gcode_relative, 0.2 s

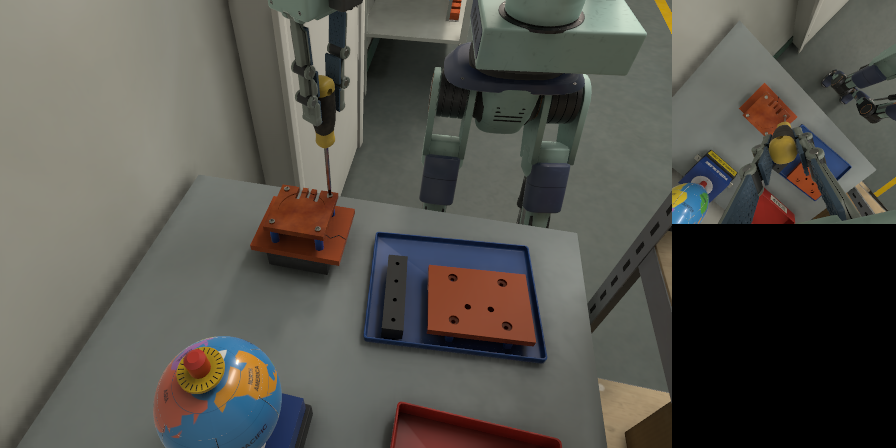R 416 -339 269, 0 -1 -100, -83 56 0, 31. Base. Camera 902 -241 589, -65 -12 -75, -15 99 -3

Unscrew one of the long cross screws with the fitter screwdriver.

G91 G1 X0.0 Y0.8 Z0.0 A0.0 B0.2 C22.9 S21.9
